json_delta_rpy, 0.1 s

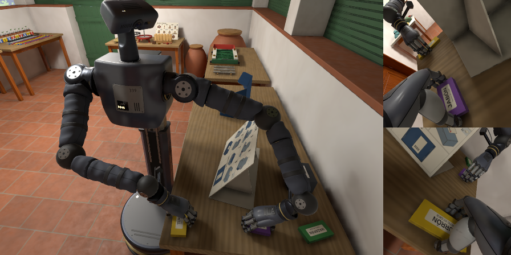R 349 252 18, 0 0 -100, -13 99 0, 70, tips 15 6 125, 21 89 126, 4 92 125, -12 89 122, -28 90 109. L 331 558 17, 0 0 -100, 3 100 0, 86, tips 15 3 125, 21 -97 126, 4 -99 125, -13 -97 121, -27 -97 106. Base. Camera 804 379 780, -81 -14 -57, -18 98 0

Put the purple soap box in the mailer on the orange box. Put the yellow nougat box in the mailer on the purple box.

{"right": {"position": {"x": 0.1, "y": -0.3, "z": -0.9}, "grip": 0.67, "index": {"index_x": 0.0, "index_y": -1.3, "index_z": 0.1}, "middle": {"middle_x": 0.0, "middle_y": -1.5, "middle_z": 0.0}}, "left": {"grip": 0.88, "thumb": {"thumb_x": 0.1, "thumb_y": -6.7, "thumb_z": 0.4}, "middle": {"middle_x": -0.2, "middle_y": -1.4, "middle_z": 0.0}}}
